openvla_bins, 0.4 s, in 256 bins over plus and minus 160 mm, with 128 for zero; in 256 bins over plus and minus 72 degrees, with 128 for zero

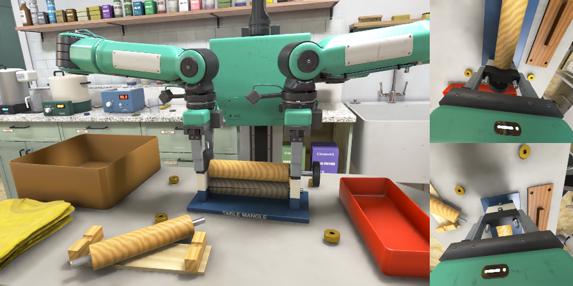R -24 37 676, 5 95 30, 27 -30 91, 75. L 173 42 620, 5 95 29, 27 -30 92, 75. Base. Camera 334, -5 -96 -29

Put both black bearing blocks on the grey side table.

128 118 126 128 128 128 147 128 119 125 128 128 128 147 128 128 128
